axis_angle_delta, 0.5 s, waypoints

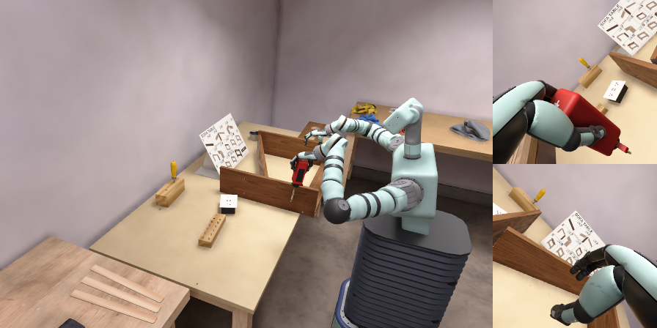R 537 -225 1013, 26 0 -96, 96 0 26, 48, tips 13 9 104, 18 70 105, 3 70 106. L 498 195 1082, 21 -1 -98, -98 0 -21, 32, tips 29 -16 104, 15 -64 105, 3 -59 104. Base. Camera 241 1466 1787, 32 -82 -47, -92 -39 4

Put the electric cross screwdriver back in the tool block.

right position: 0.0 -0.1 0.0; gripper: 4.9; thumb: 0.1 0.0 0.0; index: -0.1 0.0 0.0; middle: 0.0 0.0 0.0
left position: 0.0 0.0 0.2; rotation: 0.95 -0.31 -0.03 0.1; gripper: 1.8; thumb: -0.4 -2.6 -0.8; index: 0.1 1.3 -0.2; middle: 0.0 0.6 -0.2
base: 2.3 3.5 -6.4
